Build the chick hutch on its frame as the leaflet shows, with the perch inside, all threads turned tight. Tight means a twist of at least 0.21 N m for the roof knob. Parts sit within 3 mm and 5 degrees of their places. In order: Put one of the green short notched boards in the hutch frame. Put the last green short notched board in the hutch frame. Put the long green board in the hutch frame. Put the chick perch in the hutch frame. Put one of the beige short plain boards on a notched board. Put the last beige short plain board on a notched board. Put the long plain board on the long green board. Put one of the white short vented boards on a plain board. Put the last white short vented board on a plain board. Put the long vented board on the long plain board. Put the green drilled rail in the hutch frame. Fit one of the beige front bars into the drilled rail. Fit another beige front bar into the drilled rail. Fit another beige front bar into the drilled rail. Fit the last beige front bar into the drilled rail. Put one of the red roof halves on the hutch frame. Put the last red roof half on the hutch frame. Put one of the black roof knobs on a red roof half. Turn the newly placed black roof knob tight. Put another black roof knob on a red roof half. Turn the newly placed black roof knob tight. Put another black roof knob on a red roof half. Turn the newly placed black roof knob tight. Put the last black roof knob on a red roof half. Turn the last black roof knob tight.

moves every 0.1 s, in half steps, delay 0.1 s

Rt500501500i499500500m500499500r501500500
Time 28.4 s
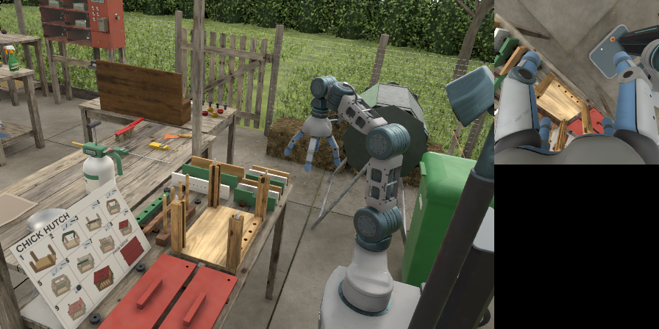C527 R572645555500600500469500405160t500407658i593500658m500593658r407500658e613603500

Rt500512500i488500500m500488500r512500500
hold
Rt500511499i489500499m500489499r511500499
Rt500511499i490500499m500490499r510500499
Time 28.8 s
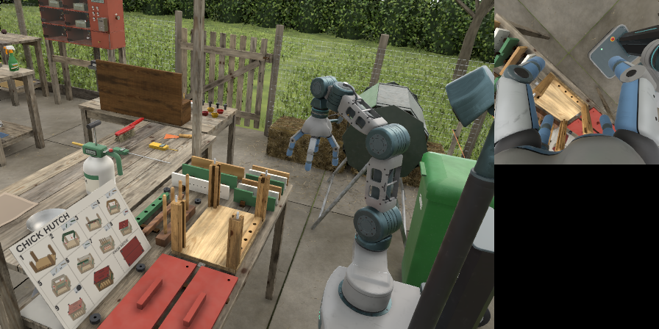C527 R572645555500600500469500405146t500418658i583500658m500583658r417500658e613603500

Rt500512500i489500500m500489500r511500500
Rt500512500i488500500m500488500r512500500
Rt500513500i488500500m500488500r512500500
Rt500512500i488500500m500488500r512500500
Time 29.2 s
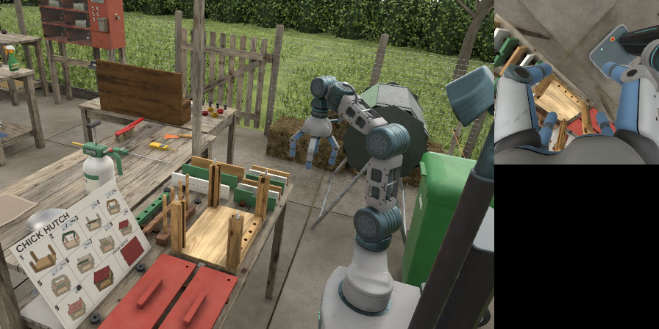C527 R572645555500600500469500405114t500435657i568500658m500568658r432500658e613603500

Rt500512500i488500500m500488500r512500500
Rt500512500i488500500m500488500r512500500
Rt500512500i488500500m500488500r512500500
Rt500512500i488500500m500488500r512500500
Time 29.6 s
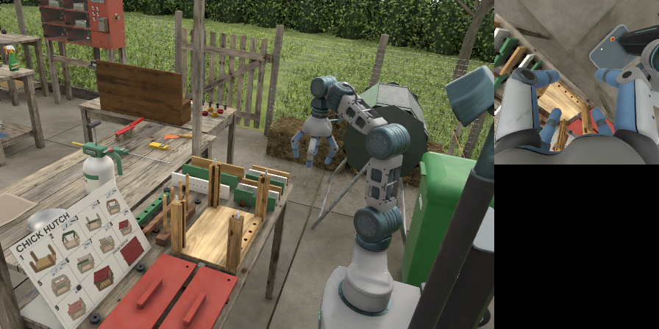C527 R572645555500600500469500405088t500449657i555500658m500555658r445500658e613603500

Rt500512500i488500500m500488500r512500500
Rt500512500i488500500m500488500r512500500
Rt500512500i487500500m500487500r513500500
R500496500t500507500i487500500m500487500r513500500
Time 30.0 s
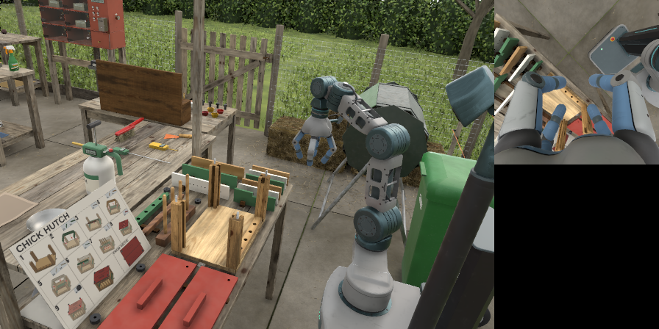C527 R572645555500600500469500405058t500464658i541500658m500541658r459500658e613603500

R500488500t500505500i489500500m500489500r511500500e500488500
R500486500t500503500i494500500m500494500r506500500e500484500
Rt500504499i495500498m500495498r505500498
Rt500512496i484500494m500484494r516500494
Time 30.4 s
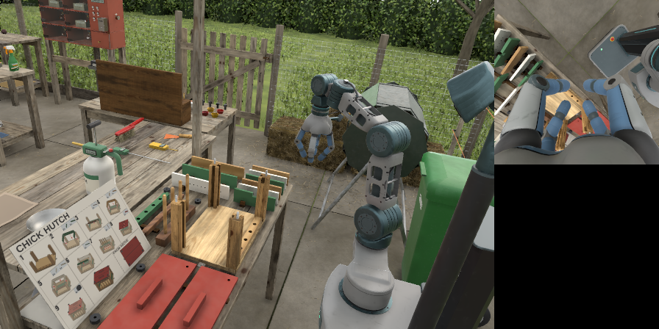C527 R572643555500600500469500405040t500471657i529500658m500529658r471500658e613601500

Rt500501500i499500500m500499500r501500500
hold
Rt500494502
hold
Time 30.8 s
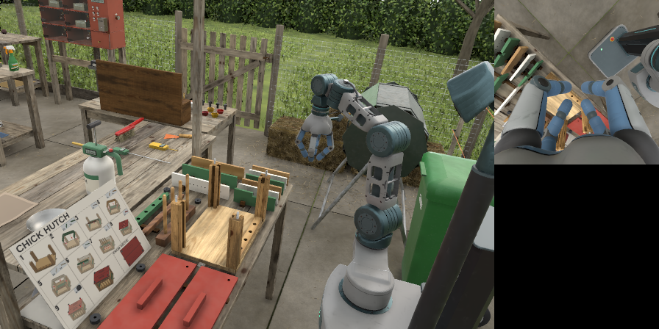C527 R572643555500600500469500405033t500474657i526500657m500526657r474500657e613601500

B500500495
B500500487
B500500478
B500500470
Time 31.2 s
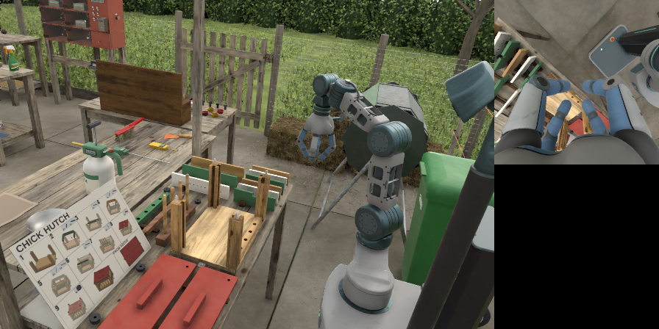C527 R574643556500600500466500406037t500472657i528500657m500528657r472500657e614601501

B500500463
B500500456
R503500500 B500500449
B500500443
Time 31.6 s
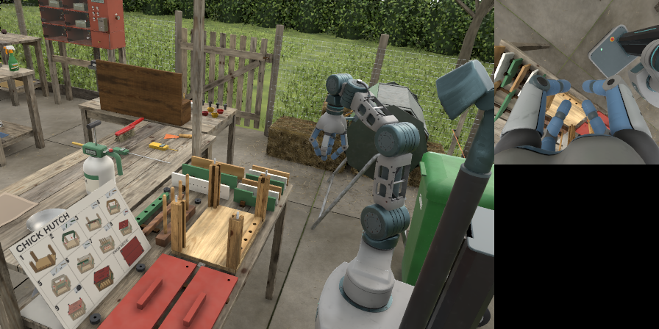C527 R588643561500600500455500411037t500472657i528500657m500528657r472500657e619601501

B500500438
B500500433
B500500429
B500500425
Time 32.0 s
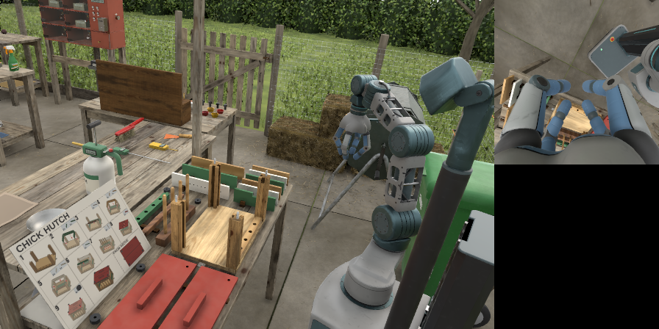C527 R611643565500600500438500421037t500472657i528500657m500528657r472500657e630601500

B500500422
B500500420
B500500420
B500500420
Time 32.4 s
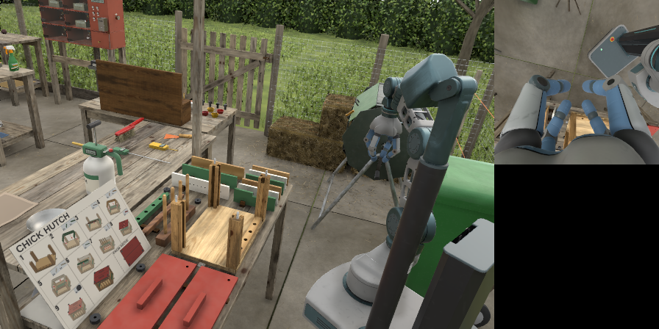C527 R640643564500600500421500439037t500472657i528500657m500528657r472500657e642601496

B500500420
B500500421
B500500424
B500500428
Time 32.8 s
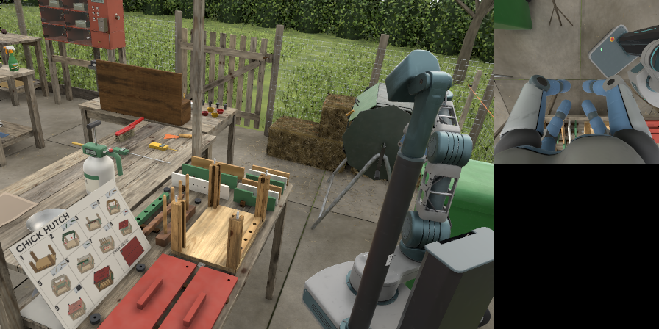C527 R668643556500600500408500460037t500472657i528500657m500528657r472500657e653601490

B500500432
B500500437
B500500442
B500500448
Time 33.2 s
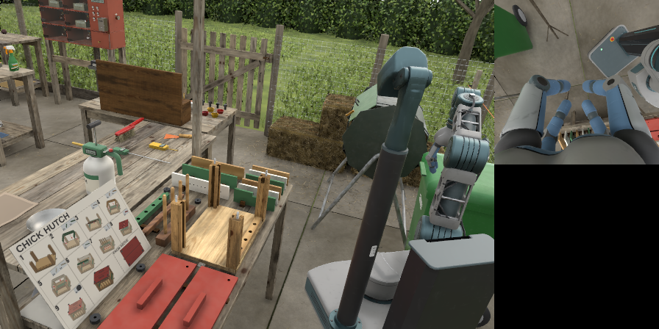C527 R689643544500600500402500480037t500472657i528500657m500528657r472500657e661601482

B500500455
B500500463
B500500470
B500500478
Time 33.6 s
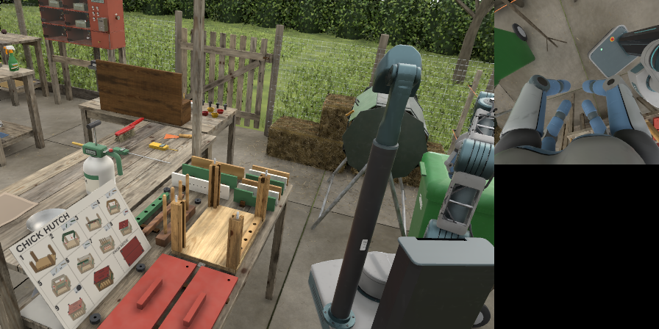C527 R701643534500600500400500493037t500472657i528500657m500528657r472500657e665601475

R499500502 B500500486
B500500494
B504500499
B513500501
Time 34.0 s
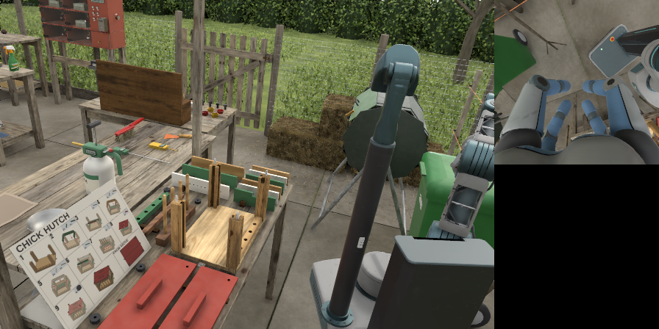C527 R704643531500600500400500497037t500472657i528500657m500528657r472500657e667601473

B523500501
B533500501
R499500502 B542500501
B550500501
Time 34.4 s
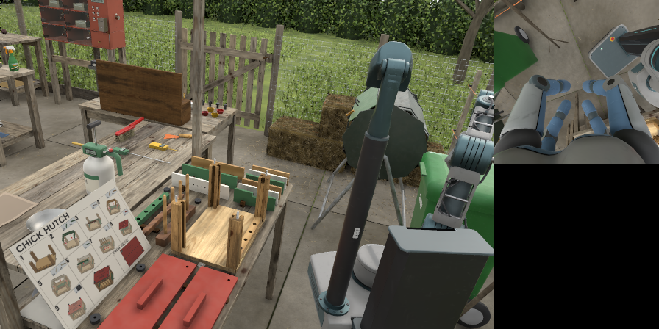C527 R703643543500600500400500496037t500472657i528500657m500528657r472500657e666601483

B556500501
B560500501
B564500501
B565500502
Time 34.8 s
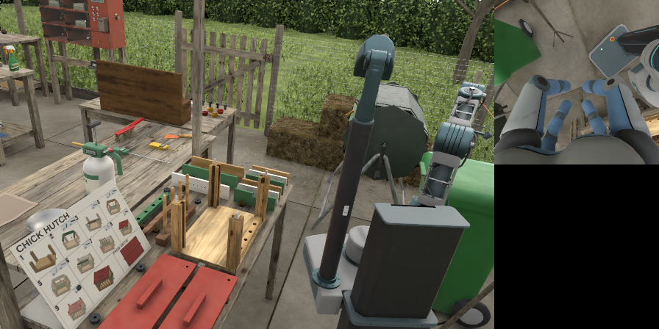C527 R702643569500600500400500496037t500472657i528500657m500528657r472500657e665601508

B565500502
B563500501
B559500501
B553500501
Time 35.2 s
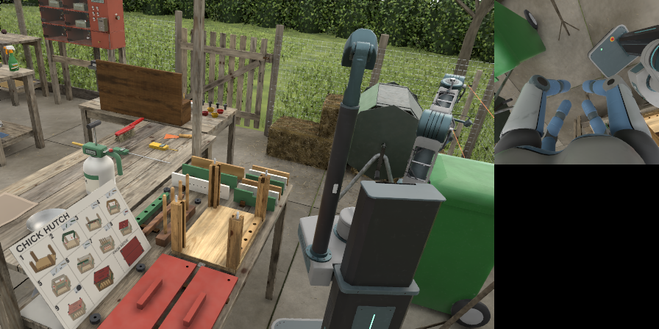C527 R701643598500600500400500496037t500472657i528500657m500528657r472500657e664601537

B546500501
B539500501
B530500501
B520500500
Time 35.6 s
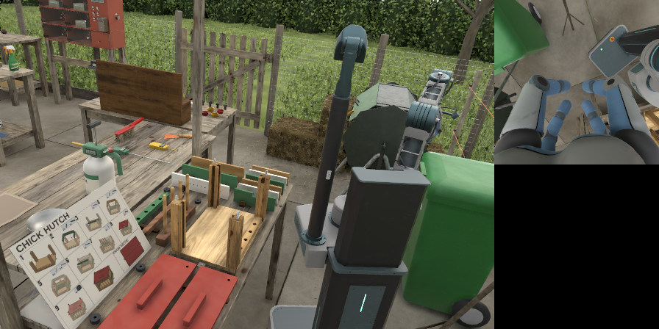C527 R700643618500600500400500496037t500472657i528500657m500528657r472500657e663601559

B509500500
B502500502
B499500509
B499500518
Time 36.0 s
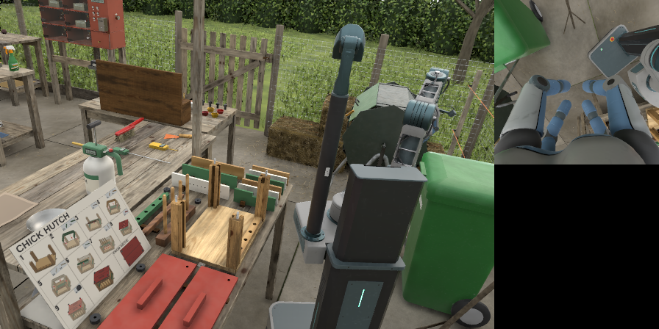C527 R699643622500600500400500495037t500472657i528500657m500528657r472500657e663601564

B500500527
B500500535
R498500502500498500500 B500500542
B500500549
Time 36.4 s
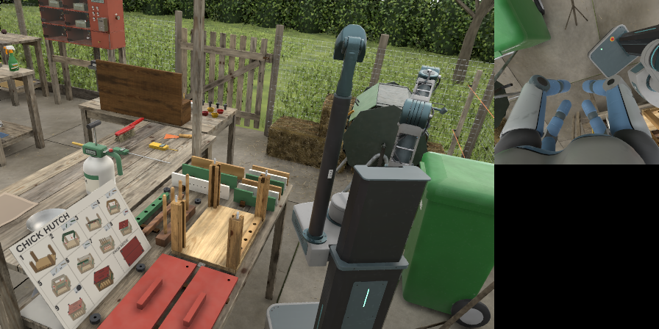C527 R691643629500600500401500486037t500472657i528500657m500528657r472500657e660601567

B500500555
B500500560
B500500565
B500500570
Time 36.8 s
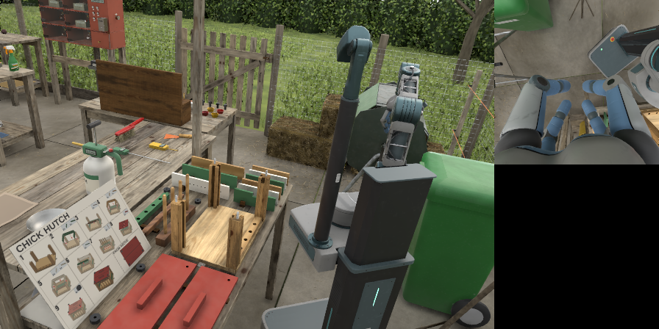C527 R674643641500600500405500468037t500472657i528500657m500528657r472500657e655601574

B500500574
R498500500 B500500577
B500500579
B500500580
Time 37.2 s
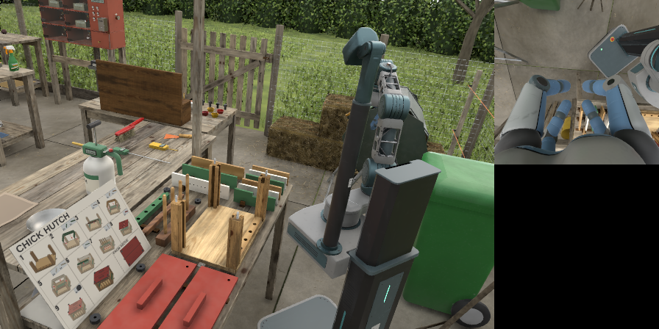C527 R648643651500600500415500447037t500472657i528500657m500528657r472500657e646601582

B500500580
B500500579
B500500578
B500500576
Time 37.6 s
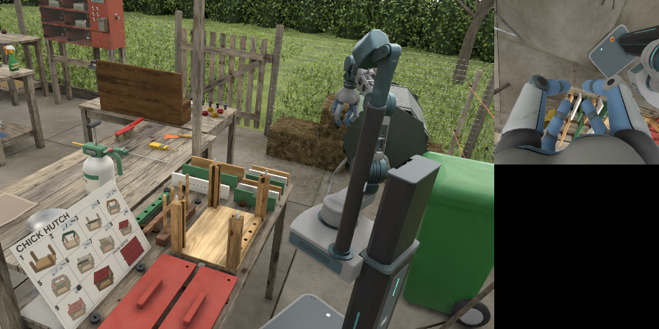C527 R616643656500600500433500426037t500472657i528500657m500528657r472500657e631601589

B500500572
B500500568
B500500563
B500500557
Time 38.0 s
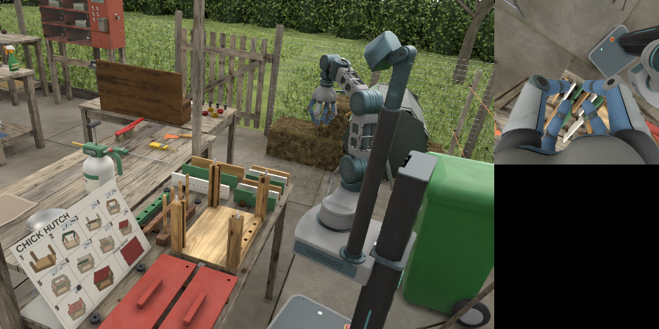C527 R593643653500600500449500414037t500472657i528500657m500528657r472500657e622601591

B500500550
B500500544
R501500501 B500500537
B500500529
